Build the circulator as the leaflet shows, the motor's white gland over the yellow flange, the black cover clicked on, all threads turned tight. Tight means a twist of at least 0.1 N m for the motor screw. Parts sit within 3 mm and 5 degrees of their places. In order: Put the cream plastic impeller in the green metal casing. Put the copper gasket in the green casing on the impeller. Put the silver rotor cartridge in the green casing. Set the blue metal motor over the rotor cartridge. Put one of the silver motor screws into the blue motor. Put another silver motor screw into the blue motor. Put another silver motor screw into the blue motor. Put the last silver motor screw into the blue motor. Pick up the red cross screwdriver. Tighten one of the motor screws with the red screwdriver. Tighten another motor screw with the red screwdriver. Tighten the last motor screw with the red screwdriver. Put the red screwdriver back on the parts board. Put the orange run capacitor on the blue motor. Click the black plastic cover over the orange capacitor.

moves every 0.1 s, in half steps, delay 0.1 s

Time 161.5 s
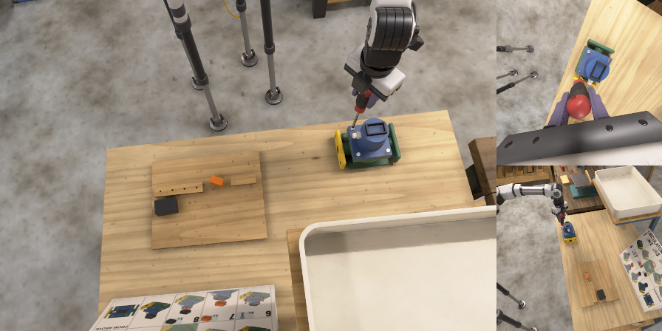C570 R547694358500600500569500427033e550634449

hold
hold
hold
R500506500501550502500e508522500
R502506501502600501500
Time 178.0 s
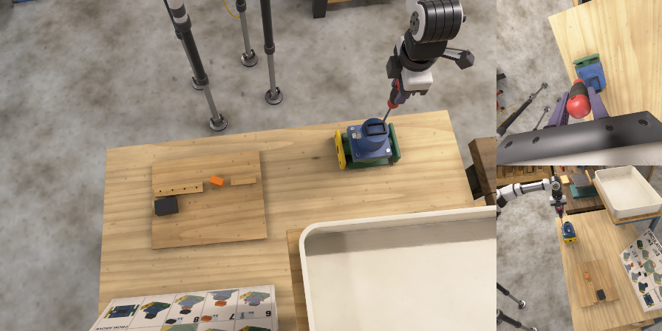C570 R565692360500600500522500402033e552639450

R500500500500384500500
R500506500500424500500
R500510500
R500510500
R500504500500500500500
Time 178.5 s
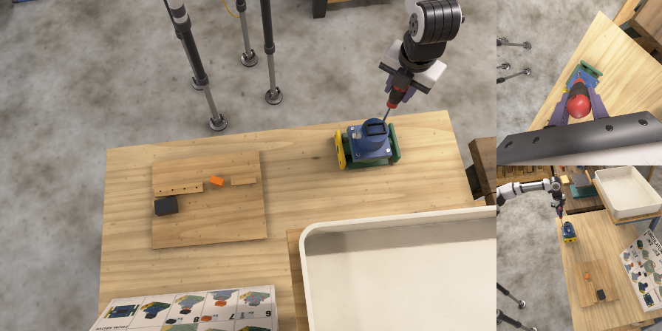C570 R565693360500600500577500437033e551637450

R500504500
hold
R500504500500508500500
R500504500500550500500
R500504500502596499500
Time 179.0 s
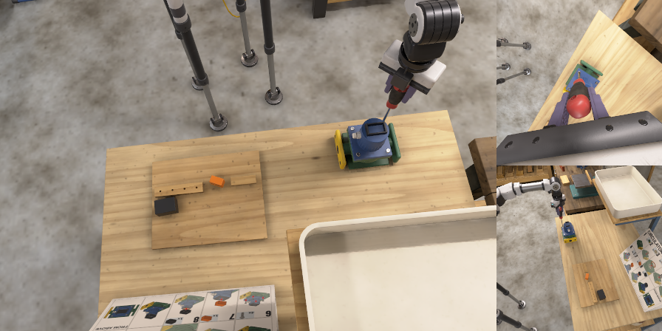C570 R565693360501600500569499428033e552637450

R501504502502622499500
R501506502500628500500
R501506502500630500500
R500506500502630499500
R502506499502630499500
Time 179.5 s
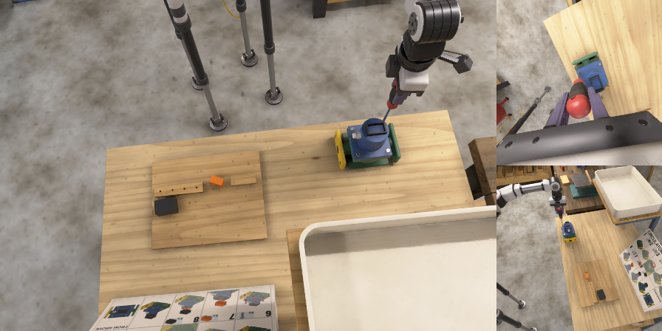C570 R565693360501600500468500405033e553642450

R502506499502630501500
R502506499501628502500
R500506500500628500500
R500506500500630500500
R499506498500630500500
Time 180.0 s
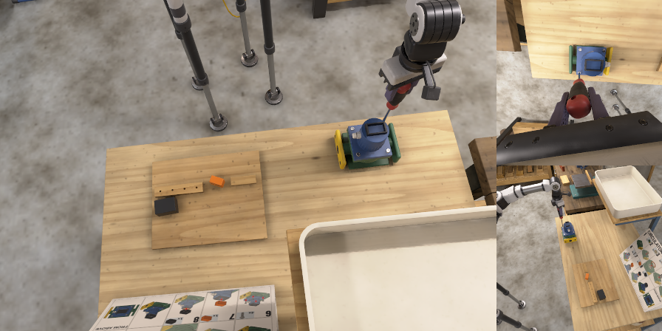C570 R566693360501600500401501487033e554646450

R499506498501630502500
R499506498501630502500
R499506498501630502500
R499506498501628502500
R498506499501628502500
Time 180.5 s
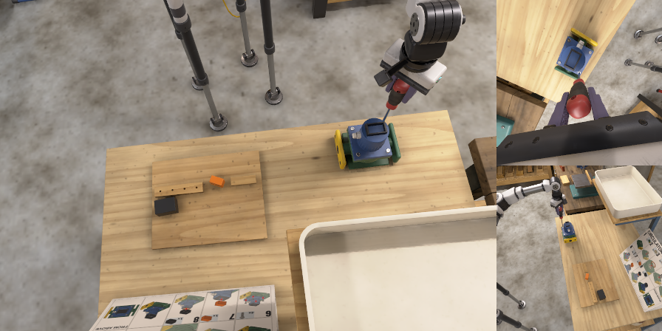C570 R566693360501600500445500584033e555649449

R498506499501630502500
R498506499502630501500
R498506499502630501500
R498506501502630501500
R498506501501618502500
